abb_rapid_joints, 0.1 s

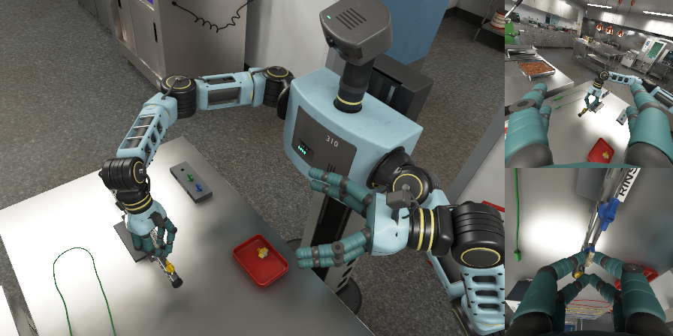R joints 93 24 -90 68 -71 84 25, 549 -61 962, -10 29 -95, -95 -32 0, 4, tips 19 -9 131, 19 11 131, -19 5 130, -19 -5 130. L joints 34 64 21 123 -68 71 -80, 414 232 1291, 60 -78 -19, -74 -63 24, 112, tips 19 66 131, 19 -66 131, -19 -66 131, -19 66 131. Torso joints 657. Base. Camera 723 439 1738, -47 -53 -70, -79 61 6
T_ROB_R: MoveAbsJ [93.3,23.7,-90.2,68.4,-71.5,84.1,25.5], vmax, fine, tool0;
T_ROB_R: g_MoveTo 3.9;
T_ROB_R: Set_thumb [18.6,-9.3,130.5];
T_ROB_R: Set_index [18.6,10.8,130.7];
T_ROB_R: Set_middle [-18.6,5.4,130.1];
T_ROB_R: Set_ring [-18.6,-5.2,130.2];
T_ROB_L: MoveAbsJ [34.4,63.6,21.2,123.2,-68.0,71.1,-79.9], vmax, fine, tool0;
T_ROB_L: g_MoveTo 111.7;
T_ROB_L: Set_thumb [18.6,66.1,131.0];
T_ROB_L: Set_index [18.6,-66.1,131.0];
T_ROB_L: Set_middle [-18.6,-66.1,131.0];
T_ROB_L: Set_ring [-18.6,66.2,131.0];
Set_torso [657.0];
Set_base [0.0,0.0,0.0];

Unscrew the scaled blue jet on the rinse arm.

T_ROB_R: MoveAbsJ [92.8,18.7,-89.2,60.2,-70.6,92.2,1.6], vmax, fine, tool0;
T_ROB_R: g_MoveTo 0.0;
T_ROB_R: Set_thumb [18.5,24.7,105.5];
T_ROB_R: Set_index [18.6,-34.2,89.7];
T_ROB_R: Set_middle [-18.6,-35.6,89.1];
T_ROB_R: Set_ring [-18.6,35.8,89.1];
T_ROB_L: MoveAbsJ [34.4,63.6,21.3,123.3,-67.9,71.1,-79.8], vmax, fine, tool0;
Set_base [-0.1,0.1,0.0];
